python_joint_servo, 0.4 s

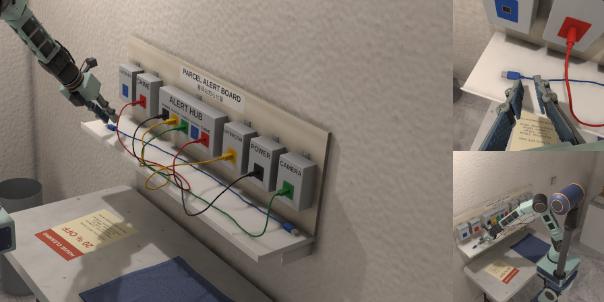R joints -49 23 -13 114 -63 15 62, 557 296 64, 65 11 -75, 46 -85 27, 22. Torso joints 409. Base. Camera -378 -1409 835, 58 70 -41, 79 -61 7
arm.servo_j([-0.851, 0.400, -0.230, 1.984, -1.096, 0.265, 1.081])
arm.gripper.move(0.022)
torso.move(0.409)
base.move(0.000, 0.000, 0.000)

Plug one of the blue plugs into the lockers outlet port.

arm.servo_j([-0.330, 0.391, 0.279, 1.914, -0.697, 0.316, 0.279])
